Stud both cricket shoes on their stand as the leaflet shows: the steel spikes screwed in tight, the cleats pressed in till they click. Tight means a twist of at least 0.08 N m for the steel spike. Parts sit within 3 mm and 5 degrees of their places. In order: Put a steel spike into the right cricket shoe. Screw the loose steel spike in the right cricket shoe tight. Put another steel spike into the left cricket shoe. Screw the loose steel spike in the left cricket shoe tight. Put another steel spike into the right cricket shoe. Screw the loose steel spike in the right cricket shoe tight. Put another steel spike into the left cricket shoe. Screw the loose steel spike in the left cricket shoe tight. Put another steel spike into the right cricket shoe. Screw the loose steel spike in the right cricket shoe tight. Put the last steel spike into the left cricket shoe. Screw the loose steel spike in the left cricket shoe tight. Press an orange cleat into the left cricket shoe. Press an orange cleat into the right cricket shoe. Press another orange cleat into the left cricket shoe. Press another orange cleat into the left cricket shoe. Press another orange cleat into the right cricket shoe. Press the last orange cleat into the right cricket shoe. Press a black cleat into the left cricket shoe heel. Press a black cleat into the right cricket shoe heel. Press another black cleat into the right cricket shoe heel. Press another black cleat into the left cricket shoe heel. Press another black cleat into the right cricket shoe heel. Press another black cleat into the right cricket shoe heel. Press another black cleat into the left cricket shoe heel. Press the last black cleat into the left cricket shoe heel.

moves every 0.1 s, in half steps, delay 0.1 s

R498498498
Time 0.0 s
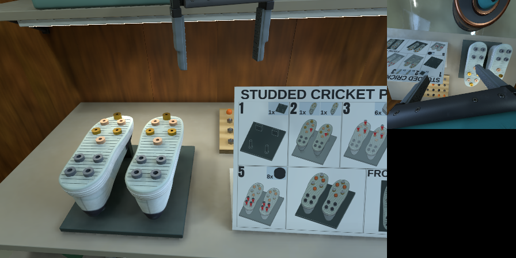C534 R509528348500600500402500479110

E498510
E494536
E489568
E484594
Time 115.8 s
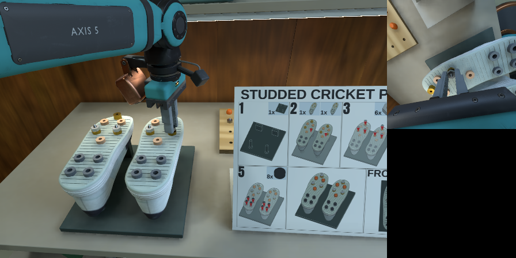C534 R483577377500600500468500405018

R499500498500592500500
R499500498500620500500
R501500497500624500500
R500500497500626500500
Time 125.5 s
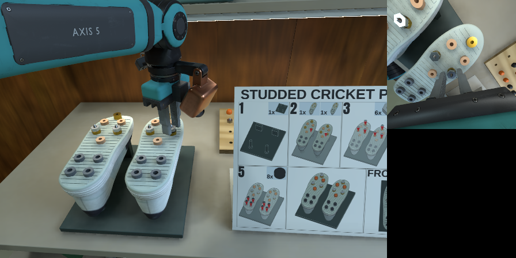C534 R483577377500600500544500590027

R500498498502380500500
R498498496502380500500
R499498496502378500500
R499498497500378500500
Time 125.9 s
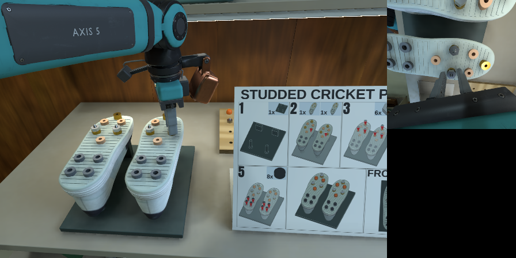C534 R483577377500600500466500594027

R501498498500380500500
R499496499500380500500
R499496498500380500500
R499498498500378500500
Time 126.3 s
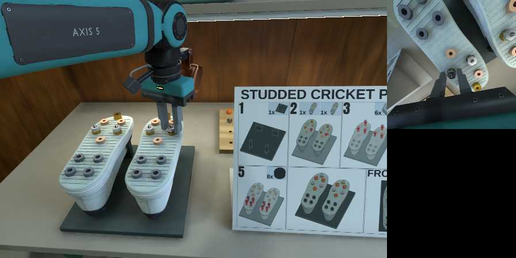C534 R483577377500600500409500541027

R500498498500378500500
R500498498500378500500
R498498498500380500500
R499498497500380500500
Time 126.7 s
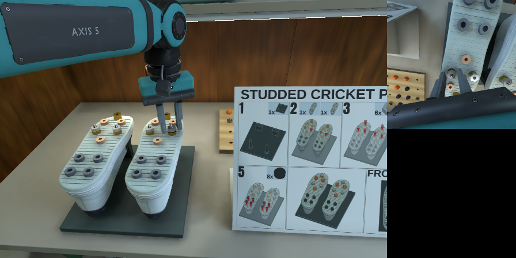C534 R483577377501600500408500462027

R499498497500380500500
R500498497500380500500
R499498498498378501500
R499498498498378501500
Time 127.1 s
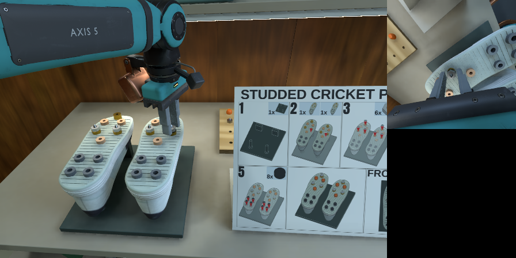C534 R483577377501600500463500407027

R500498498500386500500
R500498498500424500500
R498496498500466500500
hold
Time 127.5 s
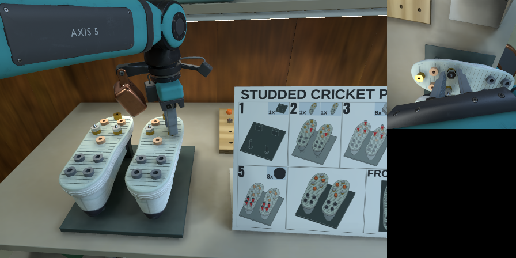C534 R483577377500600500533500406027

R499498497
hold
R501498498500524500486
R501498498500568500500
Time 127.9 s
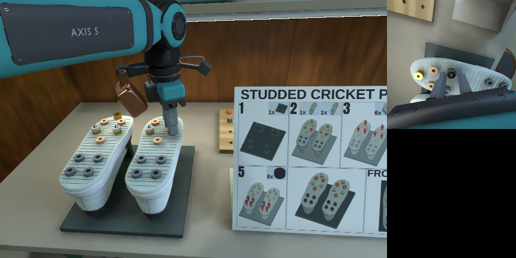C534 R483577377500600500535500406027

R499498497500604500500
R498498498500618500500
R500498498502620500500
R500498498502622500491
